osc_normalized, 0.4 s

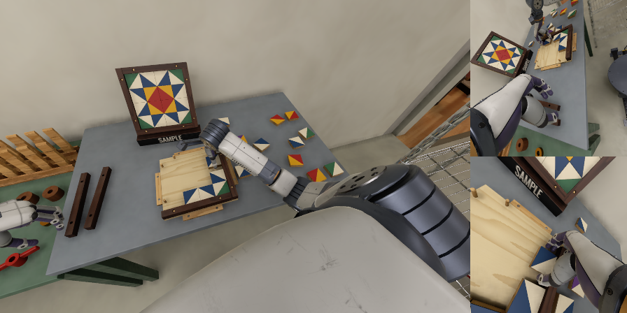R 531 -222 835, -16 2 -99, 94 -30 -16, 62, tips 15 8 124, 24 86 125, 6 85 125, -10 40 65, -22 40 57. L 479 270 962, 0 1 -100, -26 97 1, 38, tips 15 -20 125, 24 -74 125, 6 -73 125, -10 -40 66, -21 -39 59. Base. Head -35 52. Camera 111 -43 1433, 50 -35 -79, -57 -82 0

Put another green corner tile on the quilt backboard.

[-0.093, 0.028, 0.033, 0.071, 0.181, -0.002, -0.28, 0.000, 0.000, 0.000, 0.000, 0.000, 0.000, 0.000, 0.000, 0.000, 0.000, 0.000, 0.000, 0.004, 0.002, 0.016, 0.000, 0.000, 0.000, 0.000, 0.000, 0.000, 0.21, 0.000, 0.000, 0.000, 0.000, 0.000, 0.000, 0.000, 0.000, 0.000, 0.000, 0.000, 0.000, 0.000, 0.000, 0.000, 0.000, 0.000, 0.000, 0.000, 0.000]
